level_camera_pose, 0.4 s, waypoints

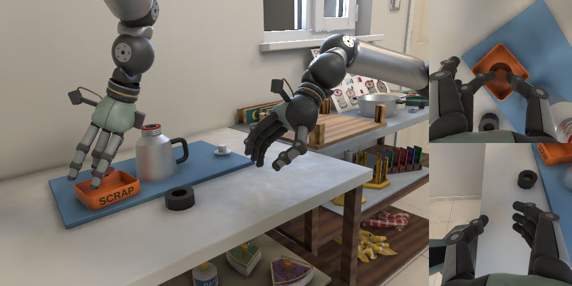R 89 212 561, -63 65 -43, -57 -2 82, 44, tips 0 -32 145, 23 30 147, 0 30 147, -23 30 147. L -248 205 585, -42 91 3, 9 1 100, 14, tips 0 17 144, 23 -77 145, 0 -15 145, -23 -82 144. Base. Camera 293, -2 29 96, 100 8 0
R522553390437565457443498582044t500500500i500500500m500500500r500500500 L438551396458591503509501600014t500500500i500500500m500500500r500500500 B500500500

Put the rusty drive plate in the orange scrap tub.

Rt500501500 L438552396458591503509501600000t500471484m500541473
